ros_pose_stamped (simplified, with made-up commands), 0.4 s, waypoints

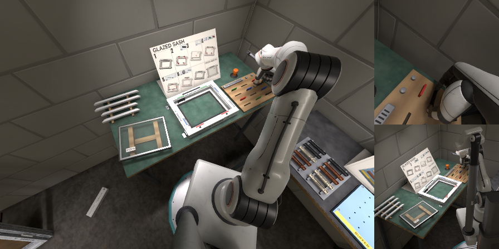R 815 -68 36, 3 -1 -100, 74 -67 3, 28, tips 22 32 176, 21 100 178, 9 62 93, -14 58 84, -30 58 76. Base. Camera 4 177 698, 46 15 -87, 32 -95 0
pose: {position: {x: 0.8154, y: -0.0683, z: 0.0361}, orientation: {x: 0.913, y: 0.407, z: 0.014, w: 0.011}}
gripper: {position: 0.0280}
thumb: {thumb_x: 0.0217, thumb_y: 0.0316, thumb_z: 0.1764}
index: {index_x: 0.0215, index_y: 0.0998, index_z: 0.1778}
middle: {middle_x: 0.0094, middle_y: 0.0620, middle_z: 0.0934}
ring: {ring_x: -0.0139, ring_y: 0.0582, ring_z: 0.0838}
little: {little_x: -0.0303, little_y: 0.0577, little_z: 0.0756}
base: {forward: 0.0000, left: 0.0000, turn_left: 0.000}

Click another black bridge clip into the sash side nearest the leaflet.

pose: {position: {x: 0.8118, y: -0.0631, z: 0.0758}, orientation: {x: 0.913, y: 0.407, z: 0.013, w: 0.012}}
gripper: {position: 0.0132}
thumb: {thumb_x: 0.0225, thumb_y: 0.0429, thumb_z: 0.1745}
index: {index_x: 0.0233, index_y: 0.0887, index_z: 0.1756}
middle: {middle_x: 0.0094, middle_y: 0.0636, middle_z: 0.0898}
ring: {ring_x: -0.0145, ring_y: 0.0598, ring_z: 0.0802}
little: {little_x: -0.0304, little_y: 0.0591, little_z: 0.0726}
base: {forward: -0.0002, left: 0.0000, turn_left: 0.000}
